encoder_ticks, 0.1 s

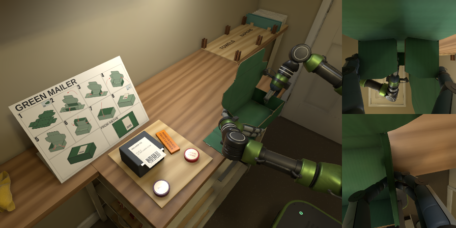R joints -7 8 102 32 -95 104, 541 -124 44, 14 -12 -98, -6 -99 11, 4, tips 0 -26 143, 12 -4 144, -12 -4 143. L joints 13 5 82 75 -62 165, 555 102 53, 0 -92 -39, 99 -5 10, 126, tips 0 88 137, 12 -84 142, -12 -85 141. Torso joints 662. Base. Camera 317 808 720, 49 -54 -68, -74 -68 1
1965,2144,3206,2406,971,3234,4,0,-26,143,12,-4,144,-12,-4,143,2191,2110,2987,2907,1342,3928,126,0,88,137,12,-84,142,-12,-85,141,662,0,0,2048

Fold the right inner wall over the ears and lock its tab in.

1963,2140,3202,2410,986,3232,0,0,-17,141,12,-21,134,-12,-20,135,2184,2111,2983,2906,1343,3928,126,-1,78,142,12,-73,147,-11,-82,142,662,0,0,2048
